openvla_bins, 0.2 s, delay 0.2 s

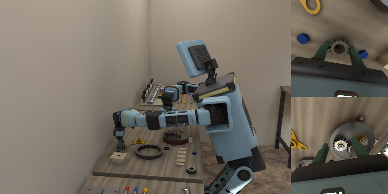R 160 198 2072, 1 97 26, 93 -10 35, 66. L -167 328 1930, 1 97 25, -3 25 -97, 58. Base. Camera 831, -1 -97 -26

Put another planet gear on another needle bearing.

126 125 136 128 156 136 153 128 128 128 128 128 128 111 128 128 128
